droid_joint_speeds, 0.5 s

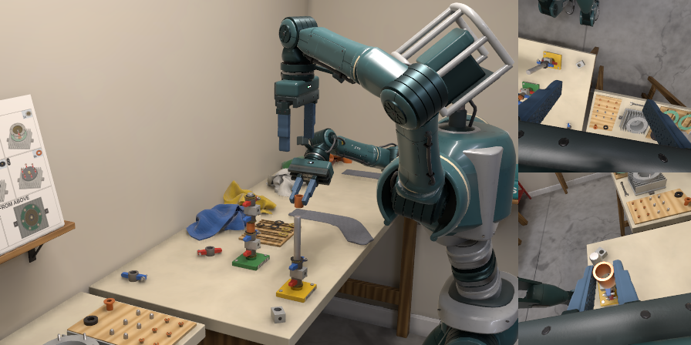R joints 59 40 -55 113 -81 62 -29, 413 -1 1066, -1 82 -57, 100 1 0, 24. L joints 10 138 24 105 -33 103 -152, 286 303 1308, 0 0 -100, 0 100 0, 110. Torso joints 421. Base. Camera -212 1429 1605, 44 -85 -29, -89 -46 0

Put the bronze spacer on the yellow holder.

[0.03, -0.12, -0.08, 0.04, -0.15, -0.05, 0.17, 0.82, 0.00, 0.00, 0.00, 0.00, 0.00, 0.00, 0.00, 0.00, 0.000, 0.000, 0.000, 0.000]
